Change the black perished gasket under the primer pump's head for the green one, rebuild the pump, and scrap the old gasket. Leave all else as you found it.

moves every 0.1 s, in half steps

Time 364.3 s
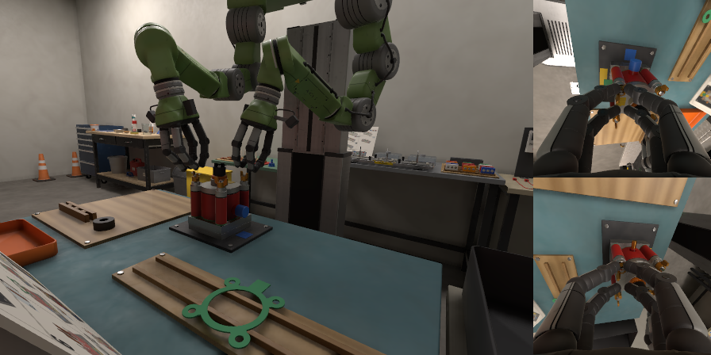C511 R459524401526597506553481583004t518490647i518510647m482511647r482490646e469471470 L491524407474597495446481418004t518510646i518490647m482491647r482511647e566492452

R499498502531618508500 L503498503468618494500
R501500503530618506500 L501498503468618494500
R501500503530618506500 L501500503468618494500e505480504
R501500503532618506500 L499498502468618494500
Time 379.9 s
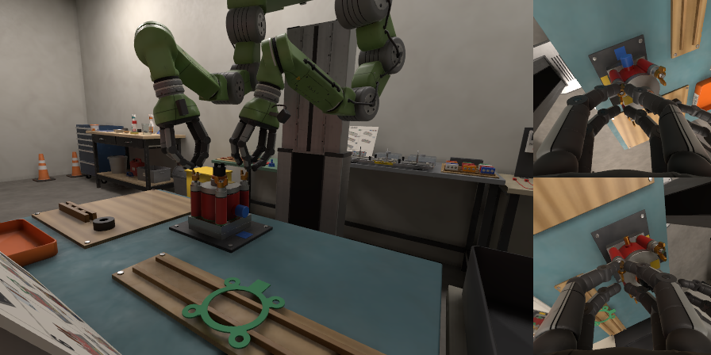C511 R459523401526596505583475550004t518490647i518510647m482510647r482490646e469474470 L491523407475597495417476450004t518510646i518490647m482491647r482510646e567484453

R502500501531618508500 L501500503468618494500
R502498501531618508500 L501500503468618494500
R501502503530618506500e500512500 L499502502470618494500
R506518502530618506500 L496518501470618494500
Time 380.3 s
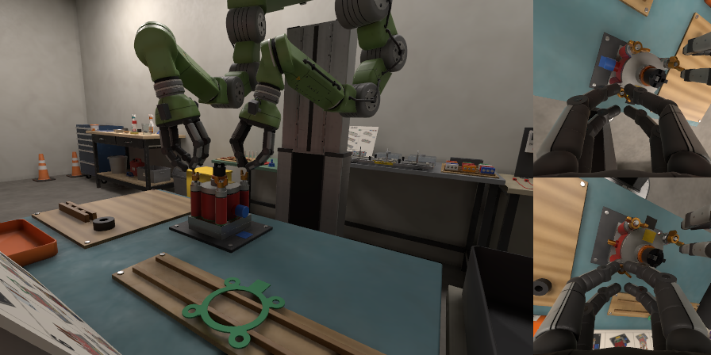C511 R459524401525597505591478464004t518490647i518510647m482510647r482490646e469477469 L491524407475597495409478536004t518510646i518490647m482491647r482510646e568481453

R511536506530610506500 L492534499470610494500
R509528505518570504500 L494528500482570498500
R504510501506526502500 L498510499494526500500
hold
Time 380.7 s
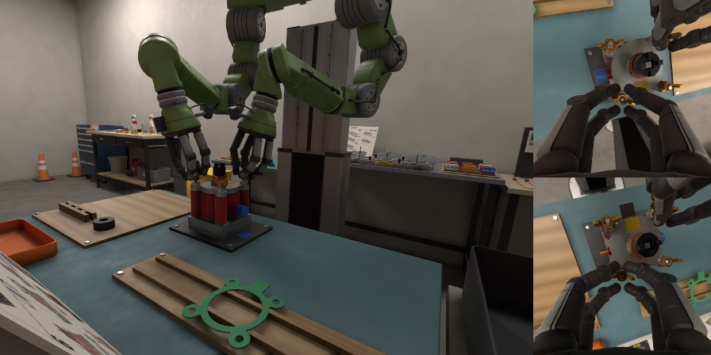C511 R461528401525597505568486428004t518490647i518510647m482510647r482490646e469482470 L490528407475597495432486572004t518510646i518490647m482491647r482510646e568481453

R501498503 L501498503
hold
R501498503500500500500
R499498502494474498500 L501498503506474502500
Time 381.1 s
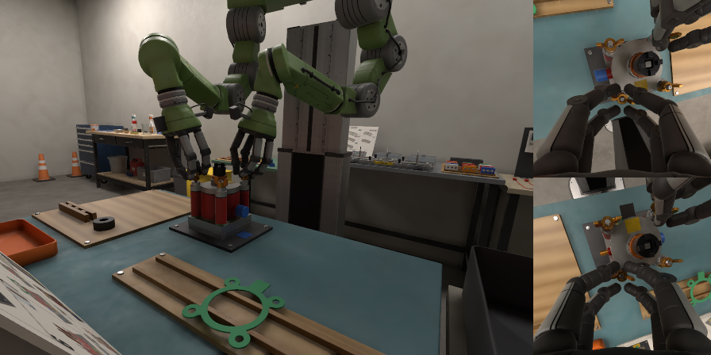C511 R461528401525597505570486430004t518490647i518510647m482510647r482490646e470482470 L490528407475597495431485571004t518510646i518490647m482491647r482510646e568481453

R499498502480428496500 L499498502518428504500
R501498503472396495500 L499500502528396505500
R501498503468384494500 L501500503530384506500
R500498500468382494500 L501500503530382506500
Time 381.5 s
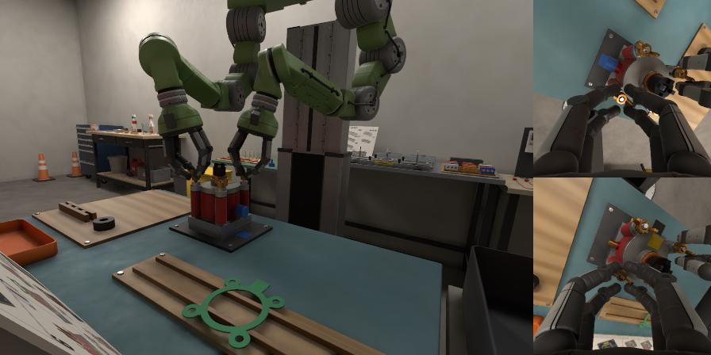C511 R461528402526597505597474499004t519490647i518510647m482510647r482490646e470479471 L490528407475597495403475502003t518510646i518490646m482491647r482510646e568484453

R500500500468382494500 L501500503532382506500
R501500503468382494500 L500498500531382508500e498506499
R501500503468382494500 L500498500532382506500r500499500
R501498503470382494500 L502498501532382506500
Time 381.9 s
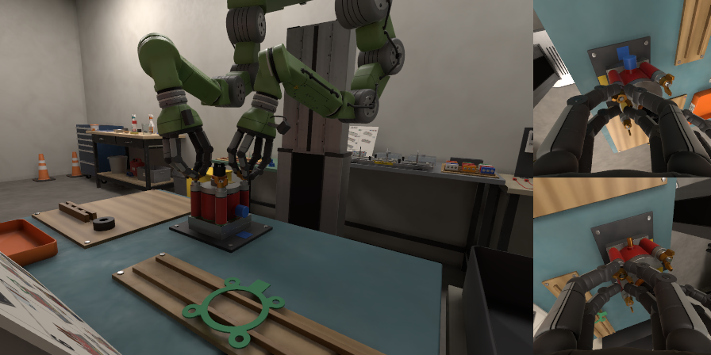C511 R461528401526597505561480577004t519490647i518510647m482510647r482490646e470476471 L490528407474597495438480424003t518510646i518490646m482491647r482510646e567485453

R501498503470382494500 L502498501532380506500
R501498503468382494500 L502500501530382506500
R499500504468382494500e501478503 L501500503530382506500r500501501
R499500504468382494500 L501500503532382506500
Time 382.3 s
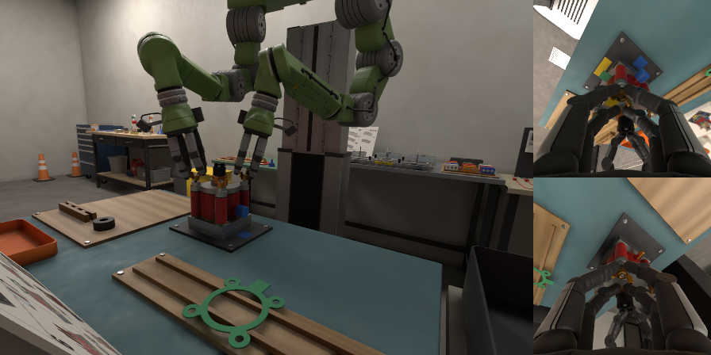C511 R461528401525597505480500598004t518490647i518510647m482508646r482490646e470472471 L490528407474596494520499402003t518510646i518490647m482491647r482508646e567488453

R499502502468382494500m500502501 L501502503532382506500
R499502502468382494500 L502502501532382506500r500503501
R499502502468382494500m500504502 L501502503532382506500
R496490501482434496500m500505502 L503490503520434504500r500504501
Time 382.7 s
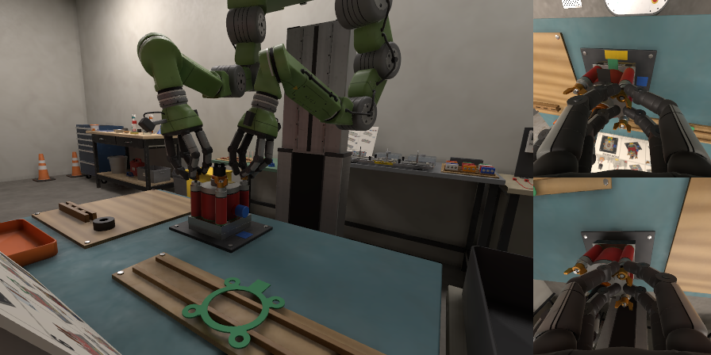C511 R461528402526597506415520550004t518490647i518510647m482509646r482490646e470469471 L490528407475597494584519450003t518510646i518490647m482491647r482510647e566491452

R492468499506524502500 L509468505494524498500r500503501
R492462499523592506500 L511464504477592494500
R496476501530616506500 L507478504470616494500
R499494502532620506500m500499499 L503494503468618494500r500499499e503480503
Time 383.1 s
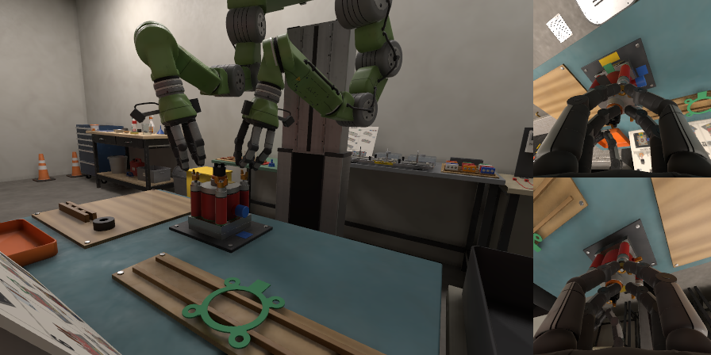C511 R459523401526597505461506592004t518490647i518510647m482512647r482490646e469468471 L491523408474597495539506408003t518510646i518490647m482491647r482512647e567488452

R502498501532618506500m500498499 L499500502468618494500
R502500501532618506500 L499500502468618494500
R501500503532618506500 L500500500468618494500r500499500
R499498502532618506500 L502498501468618494500
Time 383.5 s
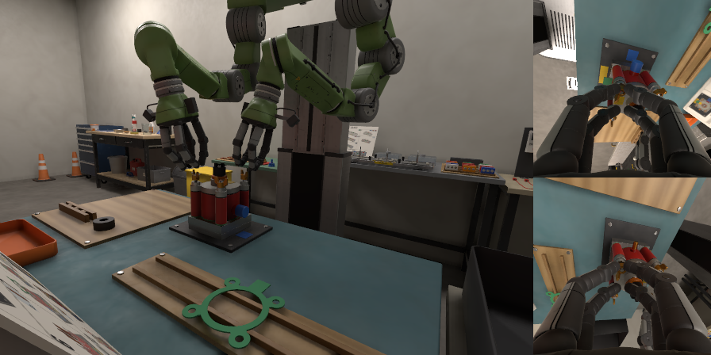C511 R459523401526596505544483588004t518490647i518510647m482510647r482490646e469472470 L491523407475597495456484412003t518510646i518490647m482491647r482510646e567485453

R501498503531618508500 L501498503468618494500
R501500503531618508500 L501500503468618494500
R502498501530618506500 L501500503468618494500
R502498501530618506500e499504497 L501498503468618494500e505480504
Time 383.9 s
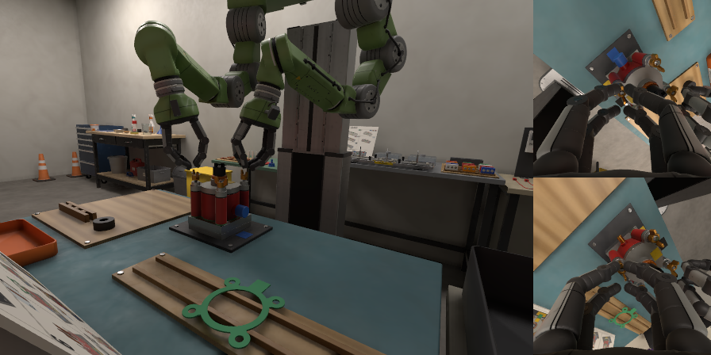C511 R459523401525597505595474519004t518490647i518510647m482510647r482490646e469477470 L491523407475597495405474481003t518510646i518490647m482491647r482510647e568482453

R501500503532618506500 L501498503468618494500
R503510503532618506500e500506500 L497510501468618494500
R510530503532618506500 L494530500470618494500
R511534504524592504500 L492532499476594496500
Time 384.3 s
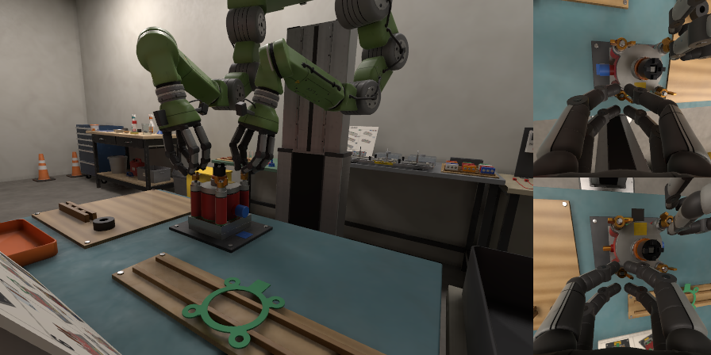C511 R461527401525597506576484437004t518490647i518510647m482510647r482490646e469479470 L490527407475597495424483563003t518510646i518490646m482491647r482510647e568479454

R506518502512546502500 L496518499488548498500
hold
R501498503
hold
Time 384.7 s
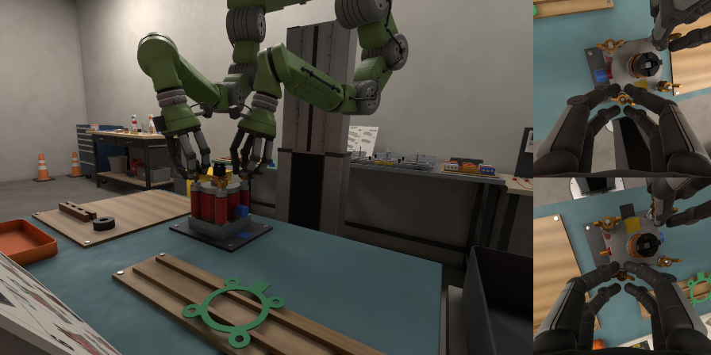C511 R461528401526596506568486429004t518490647i518510647m482510647r482490646e469481470 L490528407475597495432486572003t518510646i518490646m482491647r482510647e568480454

hold
R501500503488458498500 L501500503510456503500
R499500502476414496500 L499500502522414505500
R501498503472396495500 L499500502527396507500
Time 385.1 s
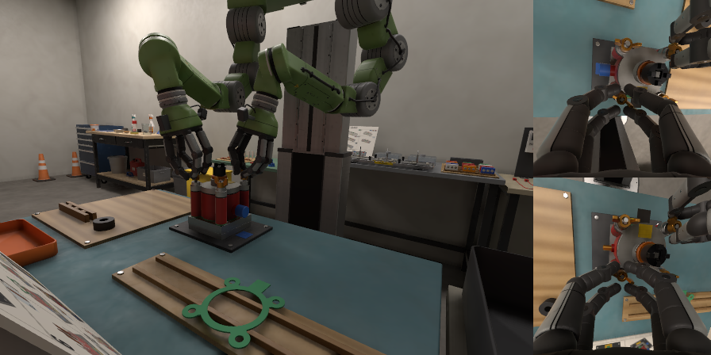C511 R461528402525597505590478462004t519490647i518510647m482510647r482490646e470480470 L490528407474596495411478539003t518510646i518490646m482491647r482510646e568481454

R499498502472394495500 L501500503528394505500
R500498500472394495500 L501498503528392505500
R502500501473396493500 L501498503528394505500
R501500503477408494500 L499498502523408506500
